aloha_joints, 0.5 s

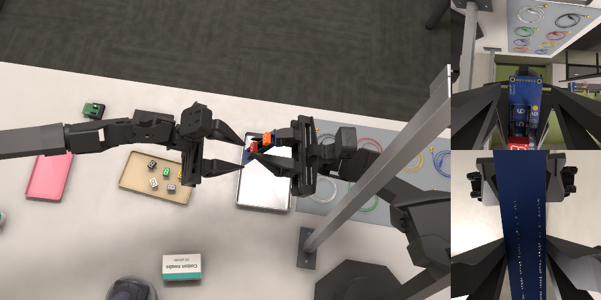R joints 18 7 139 112 104 -148, 283 -203 250, -12 90 41, -99 -12 -3, 26. L joints 67 31 72 49 19 -56, 281 -170 205, 12 -90 -41, 99 12 2, 44. Camera -27 -196 938, 39 7 -92, 17 -99 0
[1.163, 0.535, 1.252, 0.863, 0.338, -0.978, 0.67, 0.322, 0.124, 2.433, 1.959, 1.823, -2.580, 0.40]

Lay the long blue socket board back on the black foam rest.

[1.169, 0.572, 1.208, 0.831, 0.338, -0.946, 0.67, 0.322, 0.124, 2.433, 1.959, 1.823, -2.580, 0.24]
